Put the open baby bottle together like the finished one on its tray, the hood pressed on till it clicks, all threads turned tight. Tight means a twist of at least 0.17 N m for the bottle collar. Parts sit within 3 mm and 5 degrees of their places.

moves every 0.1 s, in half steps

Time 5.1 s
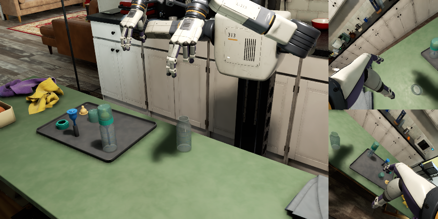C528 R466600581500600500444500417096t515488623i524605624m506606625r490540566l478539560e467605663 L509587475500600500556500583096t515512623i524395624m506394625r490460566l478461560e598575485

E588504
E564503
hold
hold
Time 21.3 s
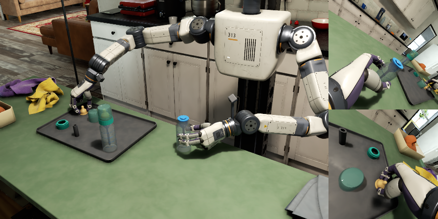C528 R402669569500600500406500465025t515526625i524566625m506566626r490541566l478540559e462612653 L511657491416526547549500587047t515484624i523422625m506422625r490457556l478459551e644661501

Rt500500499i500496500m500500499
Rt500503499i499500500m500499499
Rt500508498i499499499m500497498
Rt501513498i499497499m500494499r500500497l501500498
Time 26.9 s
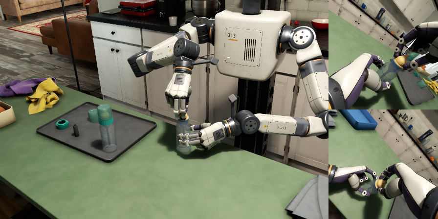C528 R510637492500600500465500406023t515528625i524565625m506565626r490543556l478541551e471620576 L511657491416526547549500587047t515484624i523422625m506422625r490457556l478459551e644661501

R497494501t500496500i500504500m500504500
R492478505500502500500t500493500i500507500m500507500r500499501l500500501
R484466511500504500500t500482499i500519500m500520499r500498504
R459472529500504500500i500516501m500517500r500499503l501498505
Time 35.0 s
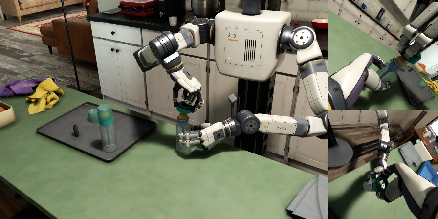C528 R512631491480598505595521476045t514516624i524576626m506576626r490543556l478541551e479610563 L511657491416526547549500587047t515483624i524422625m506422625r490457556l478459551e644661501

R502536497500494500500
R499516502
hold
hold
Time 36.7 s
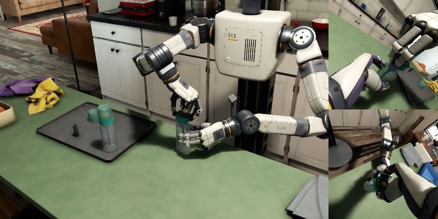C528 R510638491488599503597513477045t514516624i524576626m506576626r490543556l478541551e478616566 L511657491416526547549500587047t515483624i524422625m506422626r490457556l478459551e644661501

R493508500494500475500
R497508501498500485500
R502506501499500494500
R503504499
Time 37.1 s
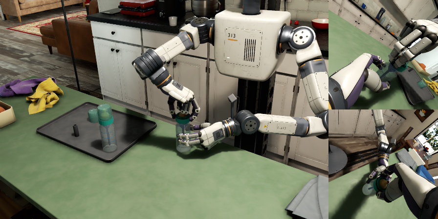C528 R510640491500600500597500477045t514516624i524576626m506576626r490543556l478541551e477620568 L511657491416526547549500587047t516483624i524422625m506422626r490457556l478459551e644661501

hold
hold
R499504497500546500500t502519497i499490498
R501504498500592500500
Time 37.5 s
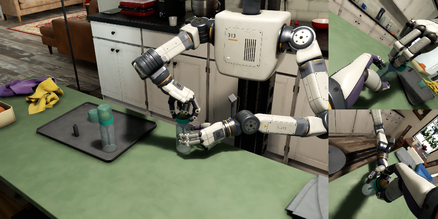C528 R510640491500600500596500474045t514516624i524576626m506576626r490543556l478541551e475621570 L511657491416526547549500587047t516483624i524422625m506422626r490457556l478459551e644661501

R499504502500610500500
R500504500500608500500
R502504497500608500500
R501504498500608500500
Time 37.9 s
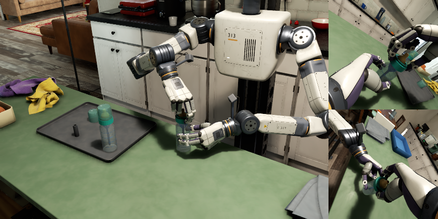C528 R510640491499600500549501413045t514516624i524575625m506575625r490543556l478541551e469624581 L511657491416526547549500587047t516483624i524422626m506421626r490457556l478459551e644661500

R500504500498610499500
R499504497500612500500
R500502496500614500500
R502502497500614500500e544488433
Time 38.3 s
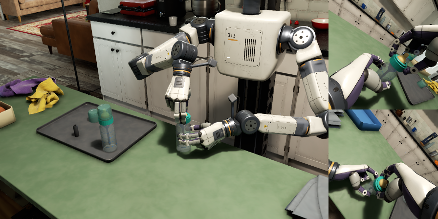C528 R510640491501600500461500408045t514515624i524575625m506575625r490543556l478541551e473624575 L511657491416526547549500587047t515483624i524422626m506421626r490457556l478459551e644661500

R501504498502610501500e539460433
R500504500502602501500e534434437
R503504499502600501500e529390442
R503504499502600501500e536356445 Le502502501
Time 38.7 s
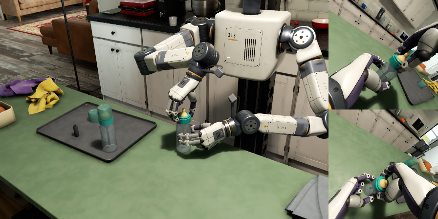C528 R510640491501600499408501461045t513516624i524575625m506576625r490543556l478541551e480610562 L511657491416526547549500587047t515483624i524422625m506422626r490457556l478459551e644661500

R498504499502604501500t505519497e552360450
R497502501503612499500e570384452
R497502501503606499500e573418458
R498502499500582500500e559448469
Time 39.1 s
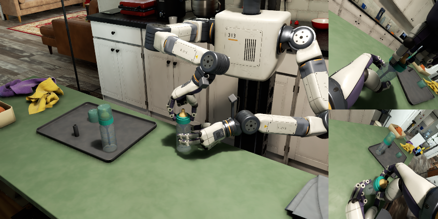C528 R510640491500600500407500537045t515516624i524575625m506576625r490543556l478541551e492585552 L511657491416526547549500587047t515483624i524422626m506421626r490457556l478459551e644661500

R501500498500552500500e539470482
R500500500500526500500
hold
hold
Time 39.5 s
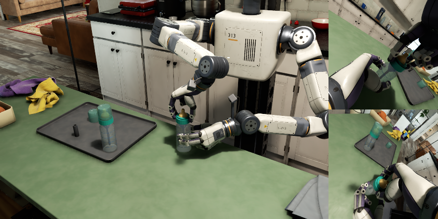C528 R510640491499600500418500558045t515516624i524575625m506576625r490543556l478541551e497581550 L511657491416526547549500587047t516483624i524422626m506421626r490457556l478459551e644661500

R501502498501496498500t502517498i499492499m500492498
R501502498501494498500t501507499i500497499m500497499e503486502
R500502500500494500500t500499500i500501500m500501500e501482506
R500502500500486500500t500497500i500503500m500503500e501478506
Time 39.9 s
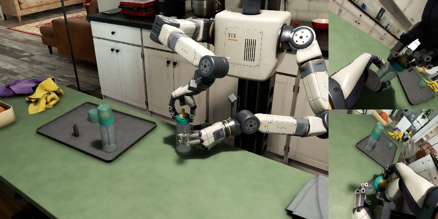C528 R510640491500600500417500556046t516515624i524576625m506576625r490543556l478541551e498579550 L511657491416526547549500587047t516483624i524422626m506421626r490457556l478459551e644661501

R499502497500452500500t499495500i500504500m500504500e493456519
R499500497500418500500t499491500i500509500m500510500r500499504l500500502
R501498503500400500500t499494500m500510500l500499503
R501498503500396500500t500497500m500506500r500498507l501498506
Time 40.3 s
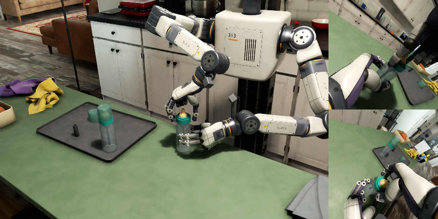C528 R510640491500600500400500506063t515508624i524585625m506585625r490542558l478541553e492572557 L511657491416526547549500587047t516483624i524422626m506421626r490457556l478459551e644661501

R500498500500396500500i499501500m500501500r500500504
R500498500500396500500r500501503l500500503
R500500500500398500500r500500502l500500502e435500570
R500500500501396498500r500500502l500500502
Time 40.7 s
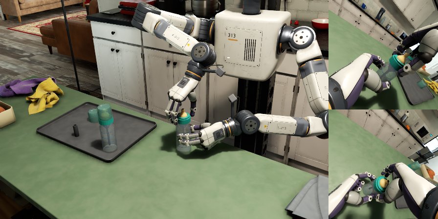C528 R510640491499600500424500435064t515507624i523586625m506587625r490542563l478540557e479570570 L511657491416526547549500587047t516483624i524422626m506421626r490457556l478459551e644661501

R500500500501396498500e441516572
R500500500498398499500r500499501
R500500500498406499500r500499501l501500501
R498502499499416497500
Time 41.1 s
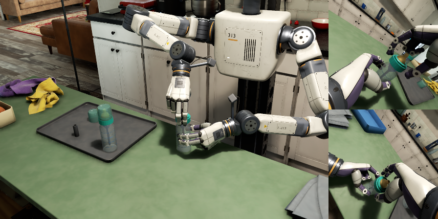C528 R511640491499600500489500401064t515508624i523586625m506587625r490541565l478539559e468575584 L511657491416526547549500587047t516483624i524422626m506421626r490457556l478459551e644661501

R497500498501422498500r500499501
R497500498500424500500
R499500497498422499500e486574496
R498502499500416500500e493604481
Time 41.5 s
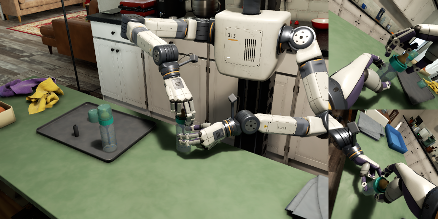C528 R510640491499600500538500407064t515508624i523586625m506587625r490540566l479539559e464586586 L511657491416526547549500587047t516483624i524422626m506421626r490457556l478459551e644661501

R497504501500410500500e509604463 Le500500500
R500502500500406500500
R501500498500400500500
R503500499500420500500
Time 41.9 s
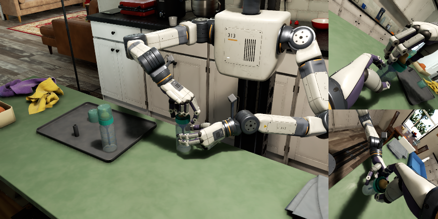C528 R510640491500600500587500451064t515508624i523586625m506587625r490540566l479539559e468602576 L511657491416526547549500587047t516483624i524422626m506422626r490457556l478459551e644661501

R503502499500458500500
hold
hold
hold
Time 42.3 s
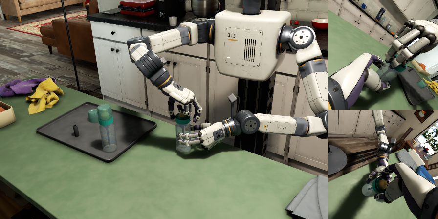C528 R511640491501600500597499477064t515508624i523586625m506587625r490540566l479539559e471603572 L511657491416526547549500587047t516483624i524422626m506421626r490457556l478459551e644661501

Rt500505500i500495500m500495500
R500500500
Rt500505500i500495500m500495500
Rt500504500i500495500m500495500
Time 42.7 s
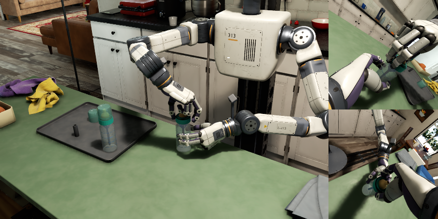C528 R511640491500600500597500477055t515512624i523581625m506582625r490540566l479539559e471602572 L511657491416526547549500587047t516483624i524422626m506421626r490457556l478459551e644661501

Rt500504500i500495500m501495500
Rt500499500i500495500m501495500
Ri500495500m500495500
Ri500499500m500495500
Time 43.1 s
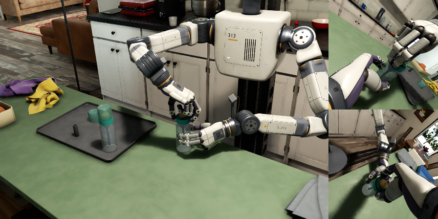C528 R511640491500600500597500477050t515512624i523576625m507577625r490540566l479539559e471602572 L511657491416526547549500587047t516483624i524422626m506421626r490457556l478459551e644661501

Ri500501500m500495500
Rm500494500
Rt500508500i500496500m500497499
Rt501516499i500492499m500495498r500500497l500500497
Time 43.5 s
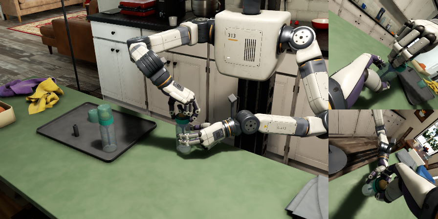C528 R511640491500600500597500477049t515511624i523576625m506573626r490540566l479539559e471602572 L511657491416526547549500587047t516483624i524422626m506421626r490457556l478459551e644661501

Rt501522497i499490498m499492497
Rt501520497r500500497
R498500499500524500500t501520497i499490498m499489497r500500497l501501498
R498500499499570502500l501501498
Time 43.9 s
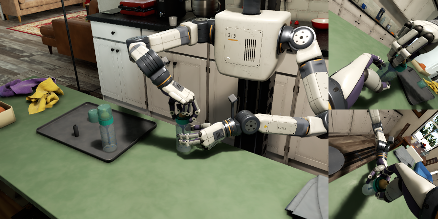C528 R510640491500600500593500464045t515514624i523574625m506573625r490540562l479540556e470602573 L511657491416526547549500587047t516483624i524422626m506421626r490457556l478459551e644661501

R498500499500596500500r500500497l501501498e459472566 Le500500500
R497500501498596499500m500489497r500500497l500500498e467452562
R498500499498588499500
R501500498498584499500r500501497l500500498
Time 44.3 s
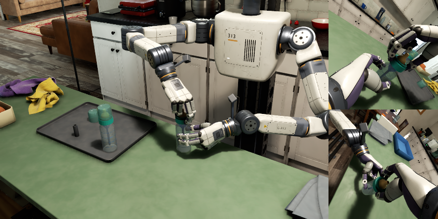C528 R510640491499600500549500413045t515514625i524574625m506573625r490540559l479540554e464595585 L511657491416526547549500587047t516483624i524422626m506421626r490457556l478459551e644662500

R501500498500582500500e499450513 Lt501468491m500517495
R500500500501582498500
R500500500499586497500r500501499l500501498e515456483
R498500499500588500500
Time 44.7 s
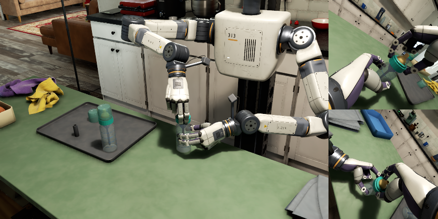C528 R510640491500600500498500400045t515514625i524574625m506573625r490541557l479541552e465585585 L511657491416526547549500587047t515483624i524422626m506421626r490457556l478459551e644661500

R498500499500596500500
R500502500500606500500r500501499e546478434
R500500500500612500500
R499500502502616501500e564488420
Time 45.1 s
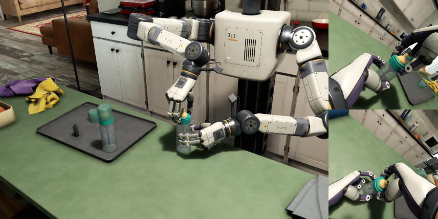C528 R509640491500600499430500428045t514514625i524574625m506573625r490542556l478541551e473580573 L511657491416526547549500587047t515483624i524422626m506421626r490457556l478459551e644661500

R499500502502616501500
R502502501502614501500e571502427
R503502502503612499500e579480436
R502502504503614499500e584468444
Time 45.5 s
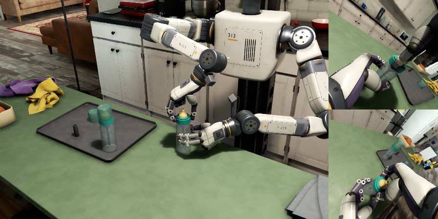C528 R509641491500600500401500514045t514514625i524574625m506573625r490542556l478542551e488579557 L511657491416526547549500587047t515483624i524422626m506421626r490457556l478459551e644661500

R503500502501598498500t504520497r499501500e573470458 Lt503468491m499518495
R503500499501574498500e557482469
R502500501501546498500
hold
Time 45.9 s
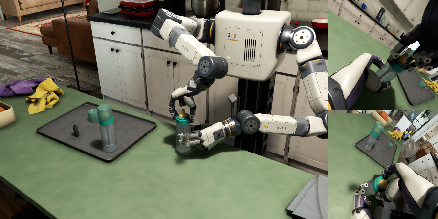C528 R509641492500600500418500558045t515513625i524574625m506573625r490543556l478542551e499575551 L511657491416526547549500587047t515483624i524422626m506422626r490457556l478459551e644661500

R500500500500504500500
hold
Rt502519497m500490497
R501500498501498498500t501509499i499495499m500495499
R500500500500496500500t500499500i500501500m500501500
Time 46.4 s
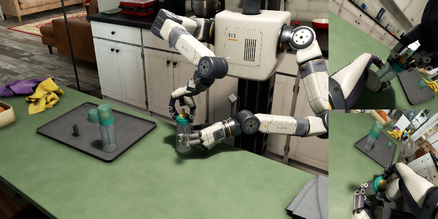C528 R510641492500600500418500557045t515513625i524574625m506573625r490543556l478542551e500575551 L511657491416526547549500587047t516483624i524422626m506422626r490457556l478459551e644661500

R500500500500494500500t500498500i500502500m500502500
R500500500500492500500t500496500i500504500m500504500
R501500498500468500500t500491500i500511500m500513500r500499502l500499502
R501500498500430500500t500494500m500514499r500497504l500499503e473470528
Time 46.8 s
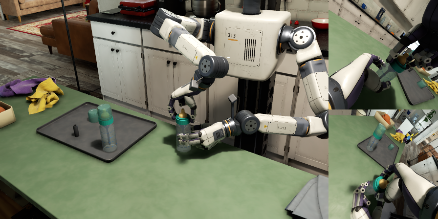C528 R510641491500600500412500547055t515509625i524579625m506578626r490543556l478541551e498574552 L511657491416526547549500587047t515483624i524422626m506422626r490457556l478459551e644661501

R500500500500404500500t500498500i500507500m500509500r500498506l501498506
R499498502500396500500t500502500m500502500r500500504l500500504e449468553
R500500500500396500500m500498500r500500503l500500502
R500500500500396500500r500500502l500500502e438488563
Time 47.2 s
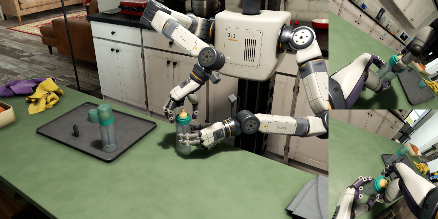C528 R510641491500600500403500475065t516507625i524586625m506587626r490541562l478540556e488568562 L511657491416526547549500587047t515483624i524422626m506422626r490457556l478459551e644661501

R502500501500398500500r500500502
R502500501500398500500r500500502e435504570
R500500500501396498500r500500502l501500502
R498500499501398498500e445522567
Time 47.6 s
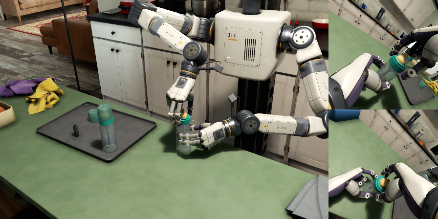C528 R510641491499600500440500420064t516507625i524586625m506586625r490541564l478540558e475568577 L511657491416526547549500587047t515483624i524422626m506422626r490457556l478459551e644661501

R498500499498404499500e458520556
R498500499498418499500r500500501l500499501e470518540
R498500499499426497500
R499500497501428498500
